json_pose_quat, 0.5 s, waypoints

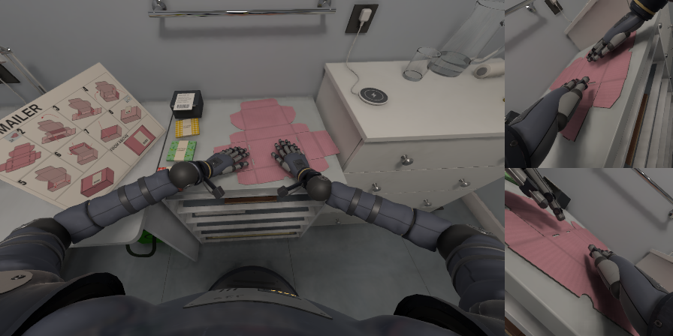R 553 -97 748, 39 14 -91, 85 32 42, 29, tips 55 103 75, 26 141 101, 5 153 102, -17 145 97, -39 121 88. L 495 107 770, 19 -14 -97, -80 55 -24, 29, tips 55 -104 75, 27 -143 97, 5 -153 102, -18 -145 97, -39 -120 89. Base. Camera 123 4 1355, 57 3 -82, 6 -100 0
{"right": {"position": [0.553, -0.097, 0.748], "rotation": [0.124, 0.556, 0.803, 0.176], "gripper": 0.029, "thumb": [0.055, 0.103, 0.075], "index": [0.026, 0.141, 0.101], "middle": [0.005, 0.153, 0.102], "ring": [-0.017, 0.145, 0.097], "little": [-0.039, 0.121, 0.088]}, "left": {"position": [0.495, 0.107, 0.770], "rotation": [0.054, -0.463, 0.878, -0.106], "gripper": 0.029, "thumb": [0.055, -0.104, 0.075], "index": [0.027, -0.143, 0.097], "middle": [0.005, -0.153, 0.102], "ring": [-0.018, -0.145, 0.097], "little": [-0.039, -0.120, 0.089]}, "base": [0.000, 0.000, 0.000]}

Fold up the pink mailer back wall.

{"right": {"position": [0.551, -0.097, 0.743], "rotation": [0.124, 0.557, 0.802, 0.176], "thumb": [0.056, 0.103, 0.075], "index": [0.026, 0.144, 0.096], "little": [-0.040, 0.123, 0.085]}, "left": {"position": [0.494, 0.106, 0.761], "rotation": [0.056, -0.462, 0.878, -0.109], "index": [0.026, -0.143, 0.097], "little": [-0.040, -0.123, 0.086]}}
